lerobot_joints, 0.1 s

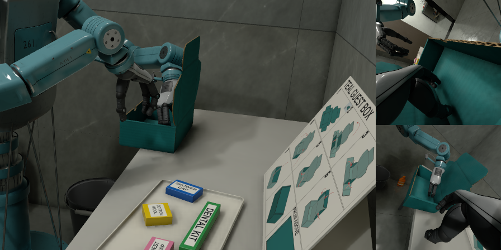R joints 51 44 -38 115 70 -77 -8, 476 -156 126, 1 2 -100, 52 85 3, 57, tips 15 11 124, 21 83 125, 4 83 125. L joints 50 20 -46 88 64 -68 -64, 535 42 21, 35 -6 -94, 15 99 0, 59, tips 15 -10 124, 21 -84 125, 4 -84 125. Torso joints 268. Camera 746 -1101 456, -14 93 -34, 98 17 7
{"right_j1.pos": 51.1, "right_j2.pos": 44.1, "right_j3.pos": -37.5, "right_j4.pos": 115.4, "right_j5.pos": 70.1, "right_j6.pos": -77.0, "right_j7.pos": -8.1, "right_grip.pos": 59, "right_thumb_x.pos": 15.1, "right_thumb_y.pos": 11.0, "right_thumb_z.pos": 124.2, "right_index_x.pos": 20.8, "right_index_y.pos": 82.9, "right_index_z.pos": 125.4, "right_middle_x.pos": 4.4, "right_middle_y.pos": 82.9, "right_middle_z.pos": 125.2, "left_j1.pos": 50.1, "left_j2.pos": 20.5, "left_j3.pos": -45.7, "left_j4.pos": 88.0, "left_j5.pos": 64.0, "left_j6.pos": -68.2, "left_j7.pos": -64.1, "left_grip.pos": 62, "left_thumb_x.pos": 15.1, "left_thumb_y.pos": -9.8, "left_thumb_z.pos": 124.2, "left_index_x.pos": 21.3, "left_index_y.pos": -83.9, "left_index_z.pos": 125.1, "left_middle_x.pos": 3.8, "left_middle_y.pos": -84.0, "left_middle_z.pos": 124.8, "t1.pos": 268.1}

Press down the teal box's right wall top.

{"right_j1.pos": 48.1, "right_j2.pos": 46.6, "right_j3.pos": -36.2, "right_j4.pos": 117.9, "right_j5.pos": 64.2, "right_j6.pos": -75.7, "right_j7.pos": 1.2, "right_grip.pos": 64, "right_thumb_x.pos": 15.2, "right_thumb_y.pos": 9.1, "right_thumb_z.pos": 124.2, "right_index_x.pos": 20.8, "right_index_y.pos": 84.7, "right_index_z.pos": 125.4, "right_middle_x.pos": 4.3, "right_middle_y.pos": 85.3, "right_middle_z.pos": 125.3, "left_j1.pos": 50.8, "left_j2.pos": 19.3, "left_j3.pos": -46.0, "left_j4.pos": 85.4, "left_j5.pos": 63.5, "left_j6.pos": -64.8, "left_j7.pos": -69.4, "left_grip.pos": 63, "left_thumb_x.pos": 15.2, "left_thumb_y.pos": -9.0, "left_thumb_z.pos": 124.2, "left_index_x.pos": 21.3, "left_index_y.pos": -84.4, "left_index_z.pos": 125.1, "left_middle_x.pos": 3.8, "left_middle_y.pos": -83.8, "left_middle_z.pos": 124.9, "t1.pos": 268.1}
